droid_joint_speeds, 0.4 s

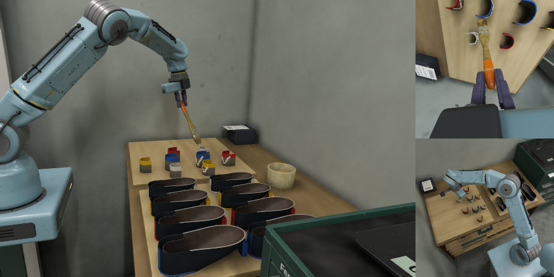R joints -4 39 42 79 -59 79 96, 595 264 236, 17 -4 -98, -91 -39 -14, 16. Torso joints 468. Camera 357 -820 416, 29 92 -28, 96 -29 3

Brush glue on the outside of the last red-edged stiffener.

[0.40, 0.10, 0.13, -0.10, -0.13, 0.04, -1.20, 1.00, 0.000]
